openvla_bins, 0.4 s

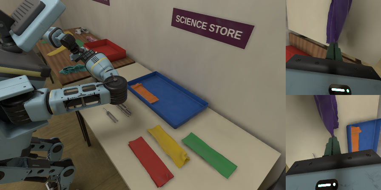R -241 -107 1037, 19 45 87, 69 -70 21, 2. L -403 -224 1183, 41 62 67, -70 68 -21, 2. Base. Camera 714, 2 -79 -62

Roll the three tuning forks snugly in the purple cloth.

106 158 126 123 128 130 7 106 159 126 128 124 131 7 128 128 128
